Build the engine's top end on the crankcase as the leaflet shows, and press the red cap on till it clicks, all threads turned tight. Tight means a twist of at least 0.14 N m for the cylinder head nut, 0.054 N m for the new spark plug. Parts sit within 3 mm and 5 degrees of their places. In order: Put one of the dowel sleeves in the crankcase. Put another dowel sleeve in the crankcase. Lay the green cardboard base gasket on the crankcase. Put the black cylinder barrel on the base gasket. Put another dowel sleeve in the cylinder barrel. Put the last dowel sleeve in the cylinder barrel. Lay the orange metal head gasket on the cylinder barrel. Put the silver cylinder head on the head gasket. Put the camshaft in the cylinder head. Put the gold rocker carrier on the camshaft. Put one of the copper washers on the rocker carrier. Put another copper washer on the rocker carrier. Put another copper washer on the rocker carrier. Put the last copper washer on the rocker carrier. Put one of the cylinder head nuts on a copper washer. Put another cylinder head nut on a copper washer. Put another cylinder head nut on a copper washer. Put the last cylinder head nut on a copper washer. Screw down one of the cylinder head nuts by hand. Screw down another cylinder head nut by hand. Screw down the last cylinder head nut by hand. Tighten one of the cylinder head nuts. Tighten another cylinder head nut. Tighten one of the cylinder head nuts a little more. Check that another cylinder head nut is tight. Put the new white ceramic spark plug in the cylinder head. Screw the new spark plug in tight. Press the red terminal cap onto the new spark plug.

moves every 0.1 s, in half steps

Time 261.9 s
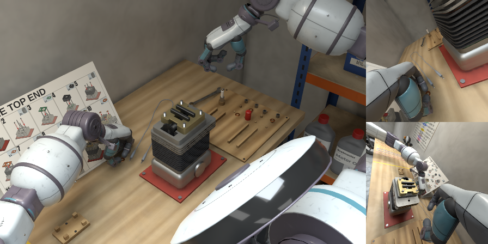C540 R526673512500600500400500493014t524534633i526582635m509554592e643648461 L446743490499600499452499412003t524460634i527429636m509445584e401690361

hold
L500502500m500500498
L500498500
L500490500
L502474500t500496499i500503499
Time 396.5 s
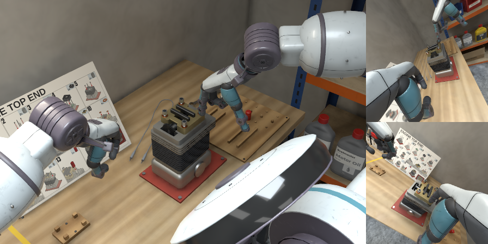C540 R524679465512599491425515565084t521486652i523627654m508554593e651615437 L451686429500600499474499404012t524465634i526419636m509446593e381658313

R482486511i499503499
R479496520
R478504524
R485506517
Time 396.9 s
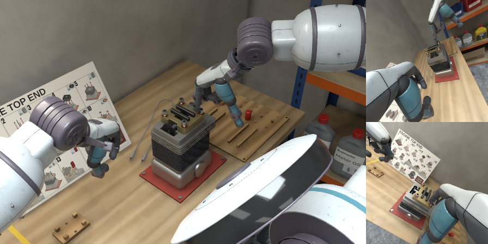C540 R520678469512599490425515565085t521486652i522630653m508554593e647612439 L451686430500600499474499404012t524465634i526419636m509446593e381658313

hold
hold
hold
R500500500
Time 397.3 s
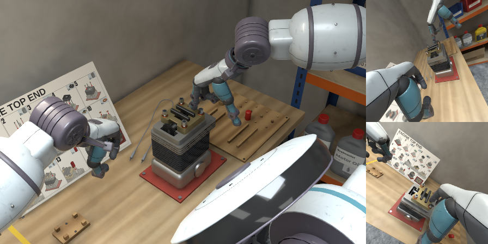C540 R519678470512599491425515565086t521486652i522630653m508554593e646611439 L452686429500600499474499404012t524465634i526419636m509446593e381658313

hold
R503508506
R510514511
R518512511500500502500
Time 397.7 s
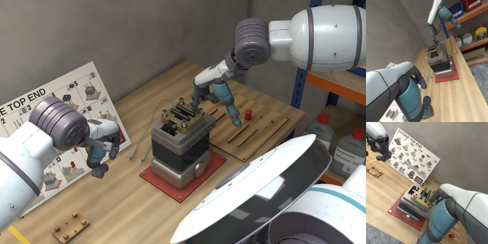C540 R520680471512599490425515565086t521486652i522630653m508554593e647613440 L451686429500600499474499404012t524465634i526419636m509446593e381658313

R522506511
R523502506i500499500
R523500502i499497501
R520500497i500496501
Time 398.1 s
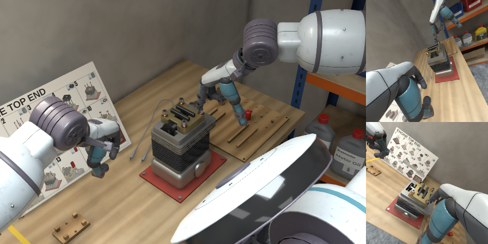C540 R524680472510599491425514565087t521486652i521632652m508554593e652618439 L451686430500600499474499404012t524465634i526419636m509446593e381658313

R519500491i500496501e514506488
R516500485i501496501
R511500482i501497502
R503500479
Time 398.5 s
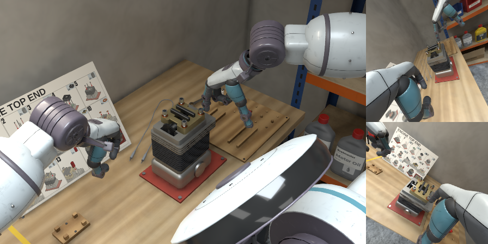C540 R527681470510599491425514565084t521486652i521628653m508554593e655620437 L452686429500600499474499404012t524465634i526419636m509446593e381658313

R497500480i500501500
R491500483i500502500
R488498486
R484492488
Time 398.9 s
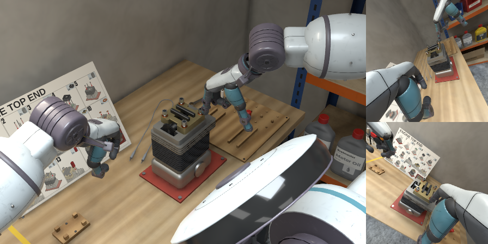C540 R526680466511599491425514565085t521486652i521628653m508554593e654618436 L452686430500600499474499404012t524465634i526419636m509446593e381658313

R483488493
R482486501
R483486509i500503499
R479494520i500505498
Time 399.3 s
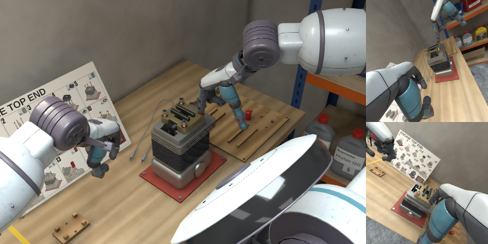C540 R523678466511599491425514565084t521486652i521627654m508554593e650614437 L452686429500600499474499404012t524465634i526419636m509446593e381658313

R478504526i500503499
R488516524
R501518518
R514512512
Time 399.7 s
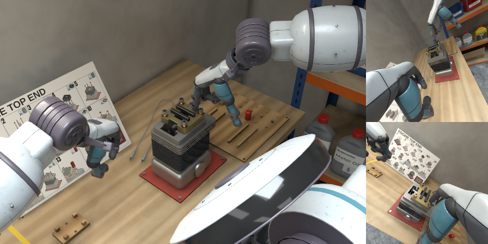C540 R520680471511599490425515565085t521486652i521630653m508554593e647613440 L451686430500600499474499404012t524465634i526419636m509446593e381658313

R522504509
R523502506
R523502502i500497501
R520500497
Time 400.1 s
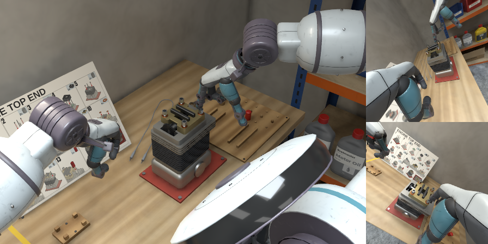C540 R524681472510599491425514565087t521486652i521633651m508554593e652618439 L451686430500600499474499404012t524465634i526419636m509446593e381658313

R519500491i500495502
R516500485i501495502
R511500482i501495502
R505500479
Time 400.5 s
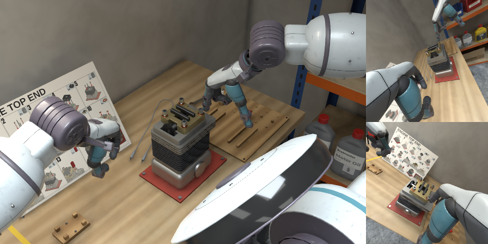C540 R527681470510599491425514565085t521486652i521628653m508554593e655621437 L452686430500600499474499404012t524465634i526419636m509446593e381658313

R497500480i501500500
R491500483i500502499
R488498486
R484494488
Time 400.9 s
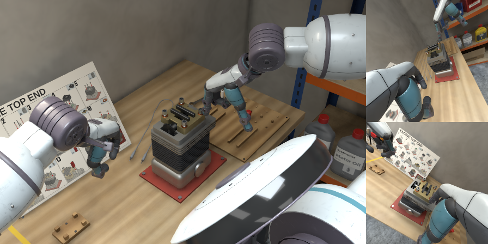C540 R526680466511599491425514565083t521486652i522625654m508554593e654619437 L451686430500600499474499404012t524465634i526419636m509446593e381658313

R483488493
R484484501
R483486509
R481496519
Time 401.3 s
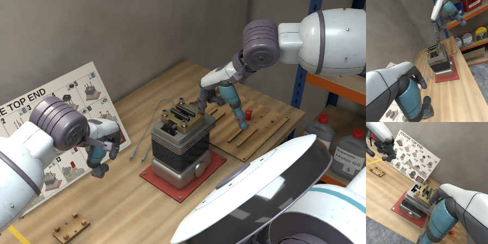C540 R523678466511599491425514565083t521486652i522625654m508554593e650614437 L451686429500600499474499404012t524465634i526419636m509446593e381658313

R478504526
R488514524
R501518518i500505498
R514514512i500506498
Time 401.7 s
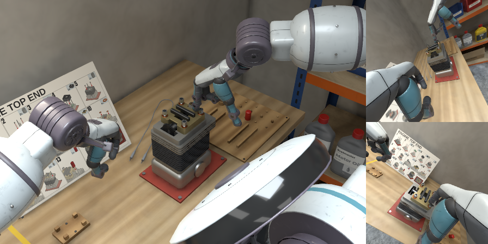C540 R520679470511599491425514565083t521486652i522625654m508554593e648614440 L451686430500600499474499404012t524465634i526419636m509446593e381658313

R522508509i499506498
R526504508
R525502504i498501499
R522500498
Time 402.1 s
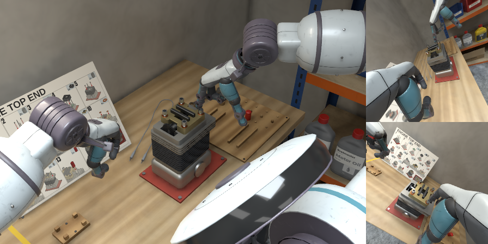C540 R524681472510599491425514565087t521486652i521633651m508554593e652619440 L451686430500600499474499404012t524465634i526419636m509446593e381658313

R519500491i499497501
R516500485
R511500482i501501500
R503500481
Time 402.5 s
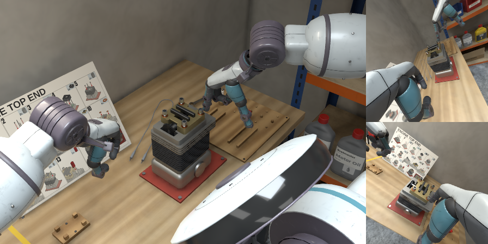C540 R527681470510599491425514565085t521486652i521629653m508554593e655621438 L452686430500600499474499404012t524465634i526419636m509446593e381658313

R497500482
R491500483
R485498484i502501500
R482492487i503502500
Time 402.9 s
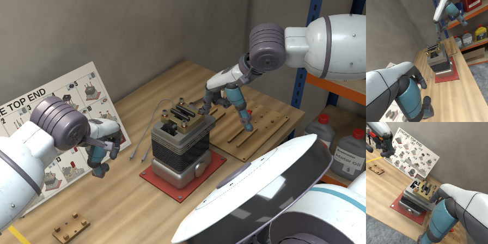C540 R526680466511599491426514565085t521486652i521628653m508554593e654619437 L452686430500600499474499404012t524465634i526419636m509446593e381658313

R480488491
R482486501
R482486511i501503499
R481494519i500502499
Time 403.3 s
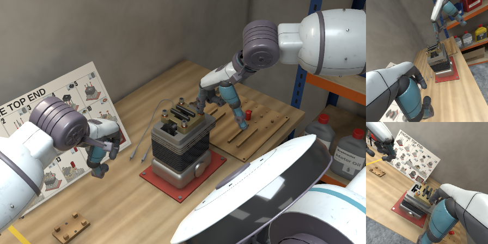C540 R522678466511599491425514565085t521486652i523629653m508554593e650615438 L451686429500600499474499404012t524465634i526419636m509446593e381658313

R478504524
R487516522i499501499
R501518518i499503499
R514514514
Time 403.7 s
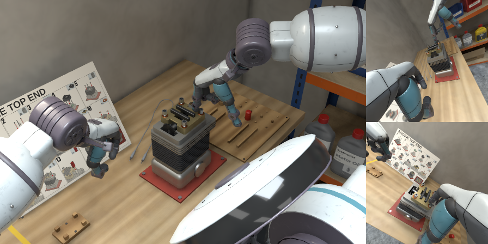C540 R520680471511599491425515565084t521486652i523627654m508554593e647614440 L451686430500600499474499404012t524465634i526419636m509446593e381658313

R522506511i499504499
R523502506
R523500502
R522500496i499498501e518510489
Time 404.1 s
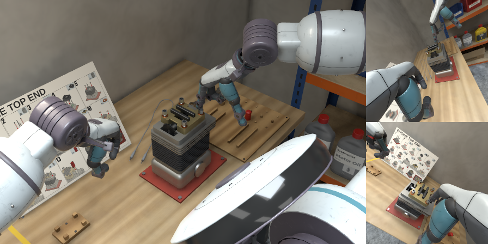C540 R524681472510599491425514565087t521486652i521632652m508554593e652619440 L451686430500600499474499404012t524465634i526419636m509446593e381658313

R521500490i500497501
R518500485
R511500482i501497501
R503500481i501498501
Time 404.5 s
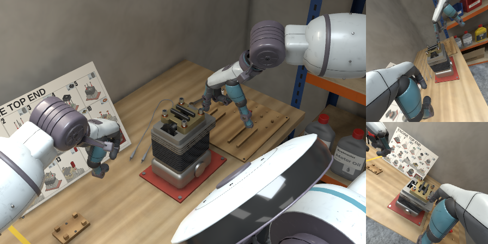C540 R527681470510599491425514565085t521486652i521629653m508554593e655621438 L452686429500600499474499404012t524465634i526419636m509446593e381658313

R497500480i501500500
R491500483
R485498484
R484492488
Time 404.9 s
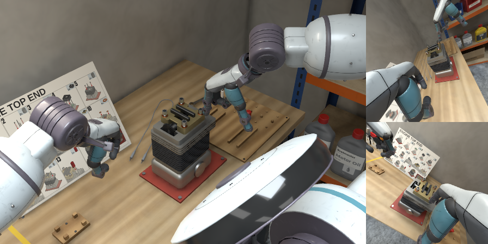C540 R526681466511599491425514565083t521486652i522625654m508554593e654619437 L452686430500600499474499404012t524465634i526419636m509446593e381658313

R483488493
R484486501
R483486509
R481494519
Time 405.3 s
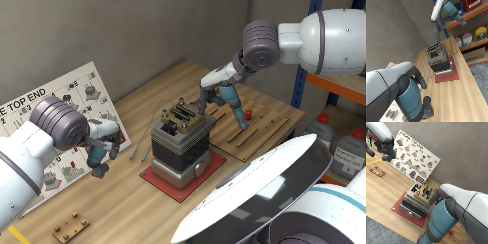C540 R523678466511599491425514565083t521486652i522625654m508554593e651615438 L452686430500600499474499404012t524465634i526419636m509446593e381658313

R478502524
R485506517
R493502507
hold
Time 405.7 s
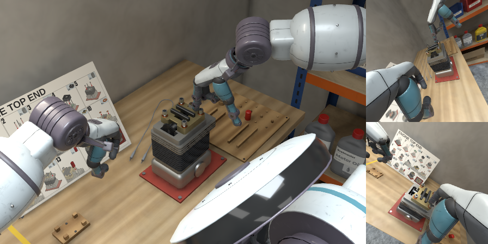C540 R519678470511599491425515565083t521486652i522625654m508554593e647613440 L451686430500600499474499404012t524465634i526419636m509446593e381658313

hold
hold
hold
hold
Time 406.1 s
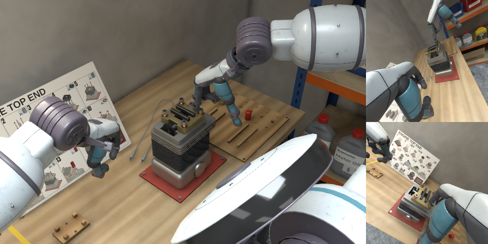C540 R520678469511599491425514565083t521486652i522625654m508554593e647613440 L452686430500600499474499404012t524465634i526419636m509446593e381658313

hold
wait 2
R503510506
R506518511
R514516512i499505498
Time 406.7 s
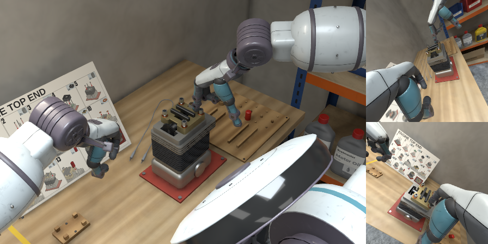C540 R520680470511599491425514565084t521486652i523626654m508554593e648614440 L451686429500600499474499404012t524465634i526419636m509446593e381658313

R522508511i498505498
R526504508
R525502504
R524502498i498499500
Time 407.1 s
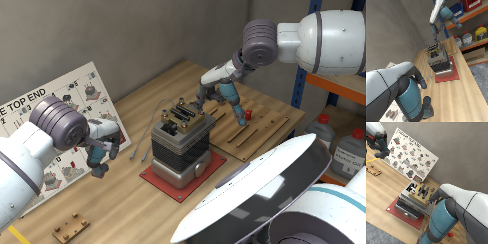C540 R524681472510599491425514565087t521486652i521632652m508554593e652619440 L451686430500600499474499404012t524465634i526419636m509446593e381658313

R521500492i499498501
R516500485i500498501
R509500482
R503500481i501499500
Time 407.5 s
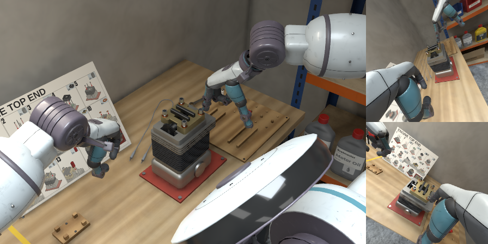C540 R527681470510599491425514565085t521486652i520630653m508554593e655622438 L452686430500600499474499404012t524465634i526419636m509446593e381658313

R499500482
R493500483i502501500
R488498486i501504499
R484492488
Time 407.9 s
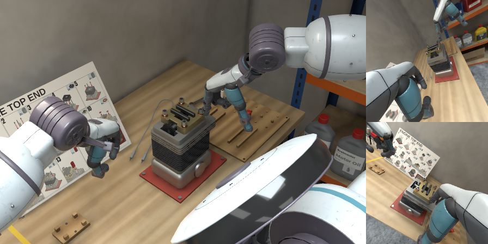C540 R526681466511599491425514565084t521486652i522627654m508554593e654620438 L452686430500600499474499404012t524465634i526419636m509446593e381658313

R483488493
R482486499i500502499
R481486509i500503499
R479494520
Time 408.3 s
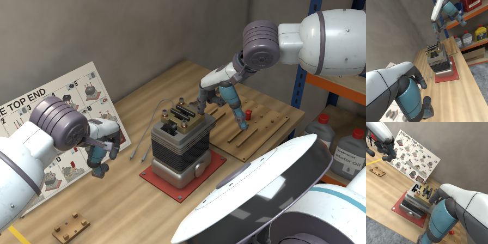C540 R523678466511599491425514565084t521486652i522627654m508554593e651615438 L452686429500600499474499404012t524465634i526419636m509446593e381658313

R478504526
R485506517
hold
hold
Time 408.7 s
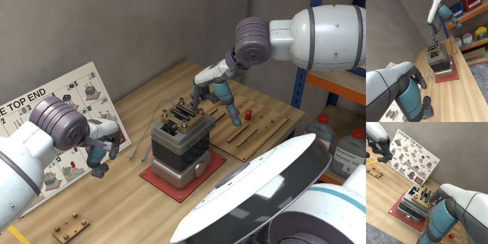C540 R519678470511599490425515565086t521486652i522630653m508554593e647613440 L451686430500600499474499404012t524465634i526419636m509446593e381658313

R502500500
hold
hold
R503508506
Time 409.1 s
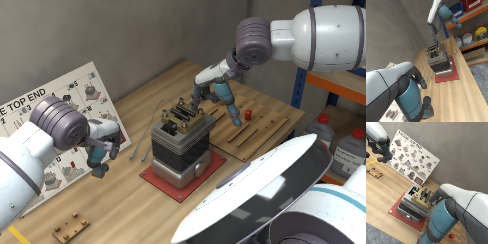C540 R520678470511599491425514565086t521486652i522630653m508554593e647613440 L451686430500600499474499404012t524465634i526419636m509446593e381658313

R506514511
R514512512
R520506511
R523502506i500499500
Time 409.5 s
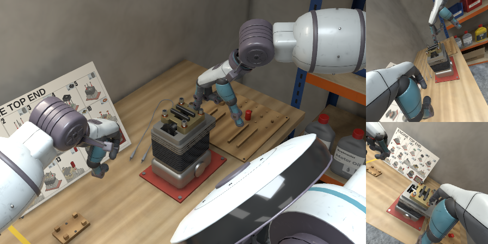C540 R522681472511599491425514565086t521486652i522632652m508554593e650617441 L451686430500600499474499404012t524465634i526419636m509446593e381658313

R523500502
R522500496i499496501
R521502490
R516502485i501498501
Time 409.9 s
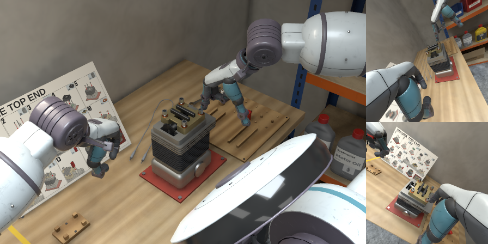C540 R526681472510599491425514565084t521486652i521626654m508554593e654621439 L452686430500600499474499404012t524465634i526419636m509446593e381658313

R509500482
R503500481i501504499
R497500480i500503499
R491498483i500503499
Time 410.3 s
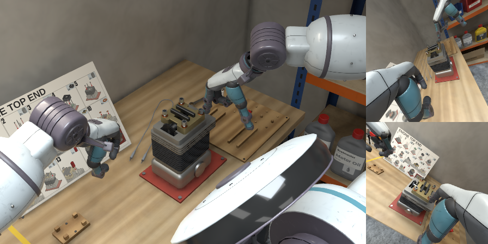C540 R527681468511599491425514565084t521486652i521627654m508554593e655622438 L452686430500600499474499404012t524465634i526419636m509446593e381658313

R488498486
R484494488i500503499
R483488493
R482484501i501504499
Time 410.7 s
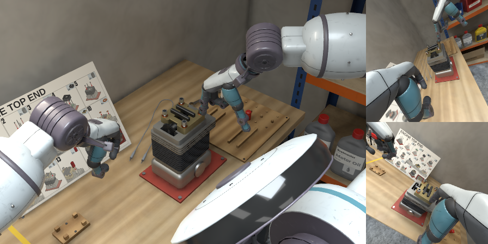C540 R524679465511599491425514565084t521486652i521628653m508554593e652618438 L452686430500600499474499404012t524465634i526419636m509446593e381658313

R481486509
R479496520i500502499
R478506526i499500500
R488514524
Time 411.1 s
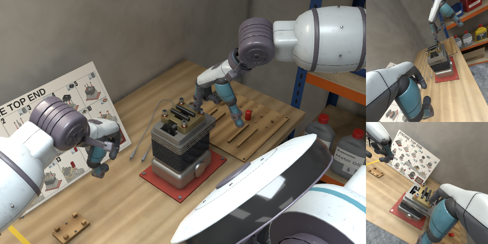C540 R520678469511599491425515565085t521486652i522628653m508554593e648614440 L451686430500600499474499404012t524465634i526419636m509446593e381658313

R501516518
R514512512i500501500
R522504509
R523502506
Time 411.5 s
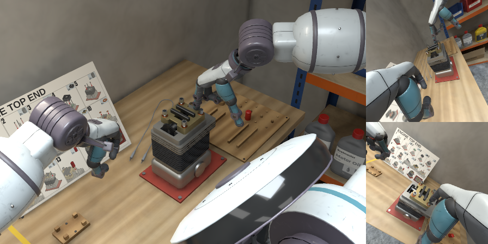C540 R522680472511599491425514565087t521486652i522632652m508554593e650617441 L451686430500600499474499404012t524465634i526419636m509446593e381658313

R523502502i500497501
R520500497
R519500491i500495502e514506488
R516500485i501495502
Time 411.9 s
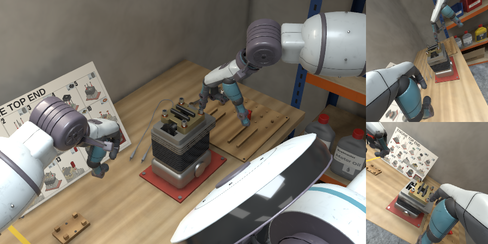C540 R526681472510599491425514565086t521486652i520631652m508554593e654621439 L451686430500600499474499404012t524465634i526419636m509446593e381658313

R511500482i502495502
R503500481
R497500482i501499500
R491500483i500502499
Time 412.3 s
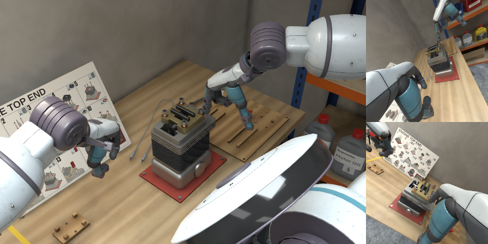C540 R527681468511599491425514565084t521486652i522626654m508554593e655621438 L452686430500600499474499404012t524465634i526419636m509446593e381658313

R488498486i499503499
R484494488
R483488493i500502499
R482486501i500503499
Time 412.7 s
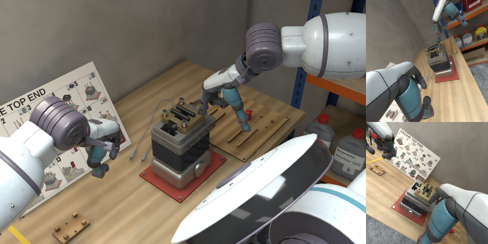C540 R524679465511599491425514565084t521486652i521627653m508554593e652617438 L452686429500600499474499404012t524465634i526419636m509446593e381658313

R481486509
R479494520
R480504526
R487514522i500499500
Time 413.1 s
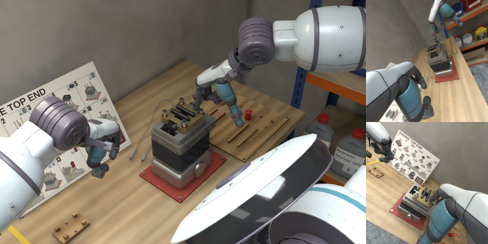C540 R520678469511599491425515565086t521486652i521631652m508554593e648614440 L451686429500600499474499404012t524465634i526419636m509446593e381658313

R501518518
R514514512
R522504509
R523500506
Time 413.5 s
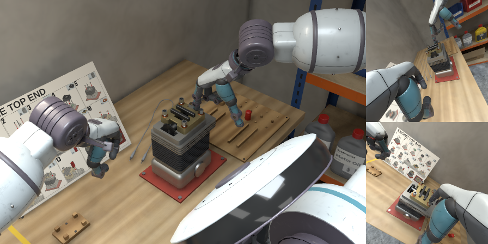C540 R522681472511599491425514565087t521486652i522632652m508554593e649617441 L451686430500600499474499404012t524465634i526419636m509446593e381658313

R523500502
R522502496i500496502
R519500493i500495502
R514500488i501494502
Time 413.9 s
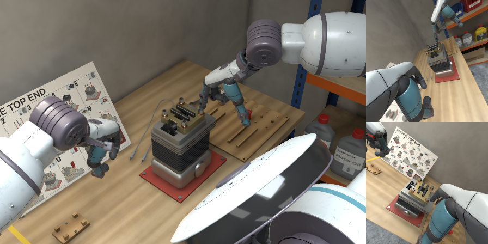C540 R526681472510599491425514565087t521486652i520632652m508554593e654622440 L452686430500600499474499404012t524465634i526419636m509446593e381658313

R509500482i501494502
R505500479i501498501
R499500480i501500500
R491500483i501502500
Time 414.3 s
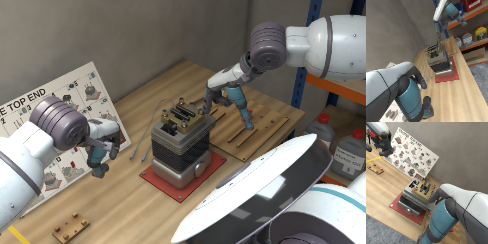C540 R527681468511599491425514565084t521486652i522627654m508554593e655622438 L452686430500600499474499404012t524465634i526419636m509446593e381658313

R486498486i500502499
R484494488
R483488493
R484484501
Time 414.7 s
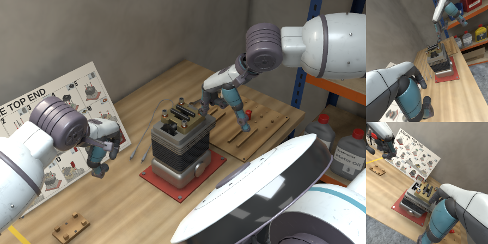C540 R524679465511599491425514565083t521486652i522625654m508554593e652618438 L451686430500600499474499404012t524465634i526419636m509446593e381658313

R483486509
R479494520
R478504526
R487514522
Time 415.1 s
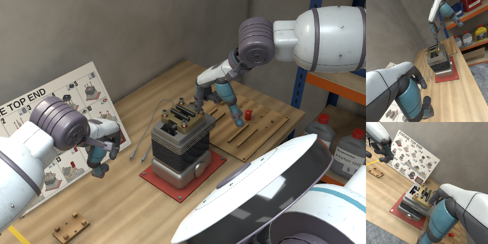C540 R520678469511599491425515565083t521486652i522625654m508554593e648614440 L452686429500600499474499404012t524465634i526419636m509446593e381658313

R501518518
R514514512i500505498
R524508510i499505498
R525504506
